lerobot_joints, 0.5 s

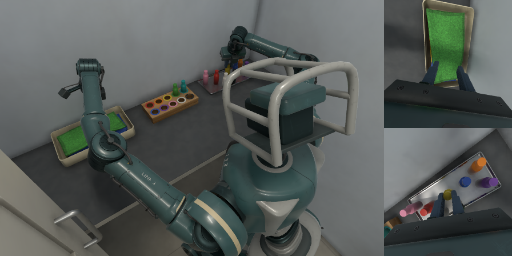R joints 110 70 -98 88 -101 88 -127, 519 -482 90, 31 -21 -93, -58 -81 -1, 18. L joints 114 14 -106 44 -80 91 95, 647 189 154, 23 14 -96, 91 -39 16, 44. Torso joints 245. Base. Camera -73 391 781, 47 -47 -75, -72 -69 -2
{"right_j1.pos": 110.1, "right_j2.pos": 69.7, "right_j3.pos": -97.6, "right_j4.pos": 88.0, "right_j5.pos": -100.9, "right_j6.pos": 87.9, "right_j7.pos": -127.3, "right_grip.pos": 16, "left_j1.pos": 113.7, "left_j2.pos": 14.0, "left_j3.pos": -106.4, "left_j4.pos": 44.1, "left_j5.pos": -80.4, "left_j6.pos": 91.5, "left_j7.pos": 95.4, "left_grip.pos": 40, "t1.pos": 244.9, "forward.pos": 0.0, "left.pos": 0.0, "turn_left.pos": 0.0}

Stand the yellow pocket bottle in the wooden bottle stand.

{"right_j1.pos": 114.8, "right_j2.pos": 66.4, "right_j3.pos": -94.2, "right_j4.pos": 83.5, "right_j5.pos": -99.5, "right_j6.pos": 95.5, "right_j7.pos": -130.2, "right_grip.pos": 11, "left_j1.pos": 113.7, "left_j2.pos": 14.0, "left_j3.pos": -106.4, "left_j4.pos": 44.2, "left_j5.pos": -80.4, "left_j6.pos": 91.5, "left_j7.pos": 95.4, "left_grip.pos": 40, "t1.pos": 244.9, "forward.pos": -0.1, "left.pos": 0.0, "turn_left.pos": 0.0}
